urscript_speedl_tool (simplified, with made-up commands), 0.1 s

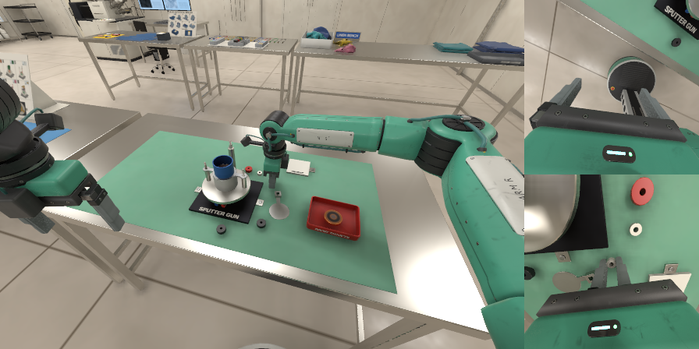R 36 489 493, -1 100 -1, 17 1 99, 17. L -307 297 199, 0 100 0, 100 0 3, 110. Camera 504, 0 68 74, 100 0 0

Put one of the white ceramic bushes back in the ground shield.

right: speedl(in_tool([0.000, -0.001, -0.056, 0.00, 0.00, 0.00]), a=5)
right: rq_move(254)
left: speedl(in_tool([0.000, 0.000, 0.000, 0.00, 0.00, 0.00]), a=5)
left: rq_move(0)
